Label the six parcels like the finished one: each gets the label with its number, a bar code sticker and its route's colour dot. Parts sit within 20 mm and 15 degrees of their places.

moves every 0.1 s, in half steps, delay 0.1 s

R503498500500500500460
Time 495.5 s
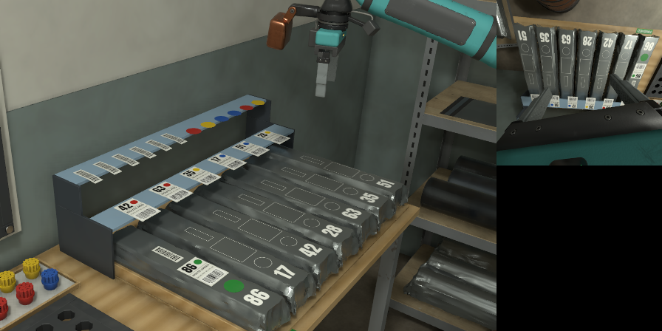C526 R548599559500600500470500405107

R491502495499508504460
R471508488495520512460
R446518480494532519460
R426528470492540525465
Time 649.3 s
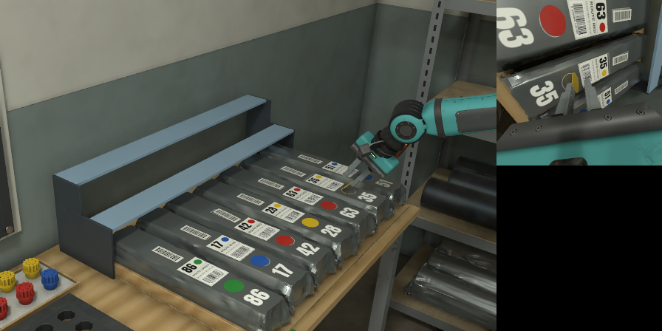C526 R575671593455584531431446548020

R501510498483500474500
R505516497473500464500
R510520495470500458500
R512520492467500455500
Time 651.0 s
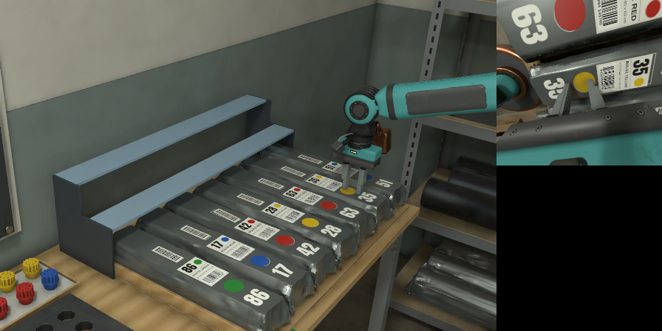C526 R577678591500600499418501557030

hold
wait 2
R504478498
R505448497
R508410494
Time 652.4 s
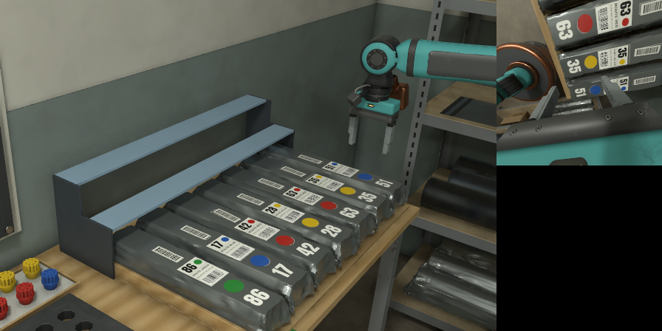C526 R585640586501600499418501557080

hold
hold
R503494497
hold
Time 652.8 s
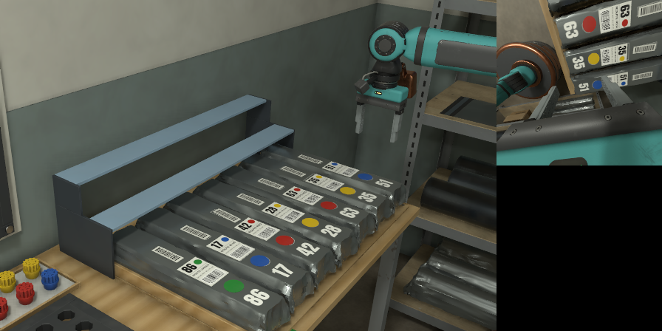C526 R586636585501600499418501557080

hold
hold
hold
R502498501
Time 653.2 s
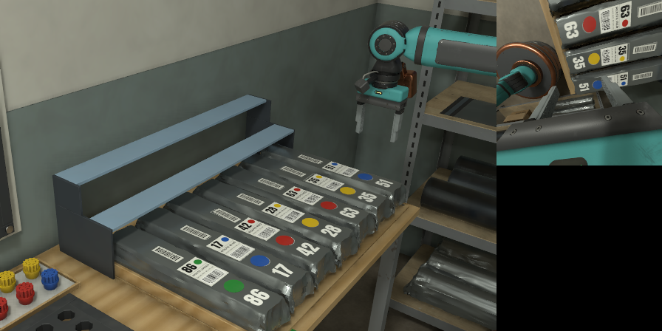C526 R586636585501600499418501557080

hold
hold
hold
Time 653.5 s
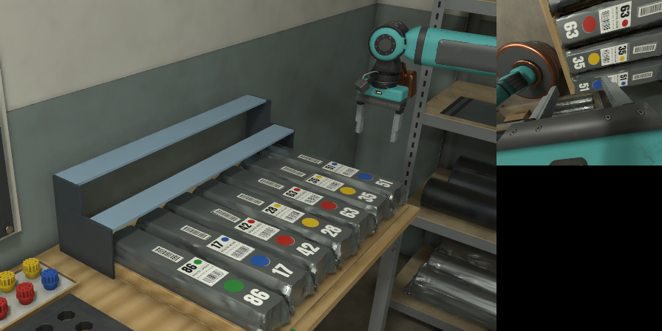C526 R586636585501600499418501557080

R503498500
done
